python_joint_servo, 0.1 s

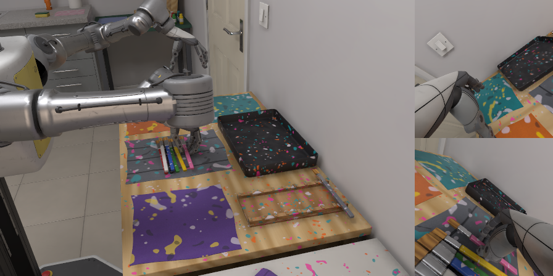R joints 88 24 -85 107 -131 84 -78, 510 79 818, 0 0 -100, 100 7 0, 8, tips 16 38 135, 25 62 136, 7 61 135, -11 60 131. L joints 40 76 -23 131 63 -87 57, 578 347 1007, 0 0 -100, -100 0 0, 104, tips 9 10 133, 25 -112 135, 7 -113 135, -11 -113 131. Torso joints 632. Base. Camera 375 -924 1427, 18 85 -49, 97 -22 -4
right.servo_j([1.531, 0.423, -1.486, 1.870, -2.284, 1.472, -1.358])
right.gripper.move(0.008)
right.move_thumb(0.016, 0.038, 0.135)
right.move_index(0.025, 0.062, 0.136)
right.move_middle(0.007, 0.061, 0.135)
right.move_ring(-0.011, 0.060, 0.131)
left.servo_j([0.696, 1.325, -0.395, 2.294, 1.098, -1.514, 0.993])
left.gripper.move(0.104)
left.move_thumb(0.009, 0.010, 0.133)
left.move_index(0.025, -0.112, 0.135)
left.move_middle(0.007, -0.113, 0.135)
left.move_ring(-0.011, -0.113, 0.131)
torso.move(0.632)
base.move(0.000, 0.000, 0.000)

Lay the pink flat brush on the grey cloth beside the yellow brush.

right.servo_j([1.532, 0.419, -1.487, 1.883, -2.284, 1.484, -1.344])
right.gripper.move(0.000)
right.move_thumb(0.018, 0.050, 0.131)
right.move_index(0.024, 0.055, 0.133)
right.move_middle(0.007, 0.060, 0.134)
right.move_ring(-0.011, 0.058, 0.131)
